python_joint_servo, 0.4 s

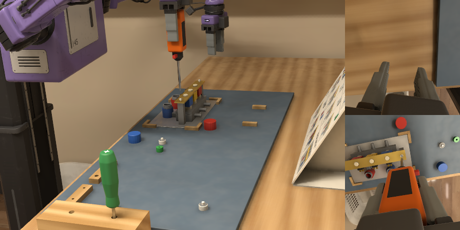R joints 118 27 84 105 -29 -110 116, 412 -31 268, 0 0 -100, -6 -100 0, 46. L joints 75 84 106 115 -54 -112 47, 429 384 127, 0 0 -100, -34 -94 1, 40. Torso joints 741. Base. Camera 807 -1419 558, -27 90 -34, 96 27 -7
right.servo_j([2.056, 0.472, 1.473, 1.838, -0.499, -1.926, 2.031])
right.gripper.move(0.046)
left.servo_j([1.305, 1.470, 1.849, 2.015, -0.950, -1.946, 0.829])
left.gripper.move(0.040)
torso.move(0.741)
base.move(0.000, 0.000, 0.000)

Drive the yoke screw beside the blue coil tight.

right.servo_j([2.041, 0.467, 1.466, 1.844, -0.527, -1.902, 2.027])
right.gripper.move(0.036)
left.servo_j([1.305, 1.470, 1.849, 2.015, -0.950, -1.945, 0.828])
